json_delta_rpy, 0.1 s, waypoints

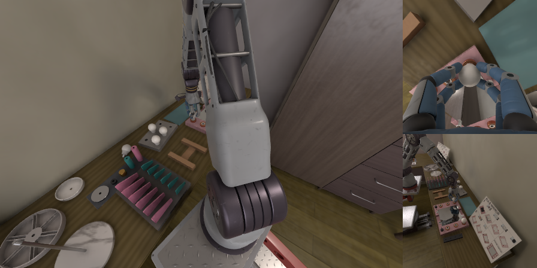R 781 -290 83, 0 0 -100, 93 -36 0, 24, tips 19 -21 146, 18 20 146, -18 19 145, -18 -19 146. Base. Camera 296 132 571, 49 -50 -72, -71 -70 0

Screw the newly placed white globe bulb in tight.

{"arm": {"position": {"x": 0.3, "y": 0.2, "z": 0.7}, "rotation": {"roll": 0.3, "pitch": -0.2, "yaw": -28.0}, "grip": 0.07, "thumb": {"thumb_x": -0.3, "thumb_y": 7.3, "thumb_z": -2.1}, "index": {"index_x": 0.0, "index_y": -12.2, "index_z": -4.2}, "middle": {"middle_x": 0.0, "middle_y": -11.1, "middle_z": -3.6}, "ring": {"ring_x": 0.0, "ring_y": 14.0, "ring_z": -5.1}}, "base": {"forward": 0.3, "left": 0.1, "turn_left": 0.0}}
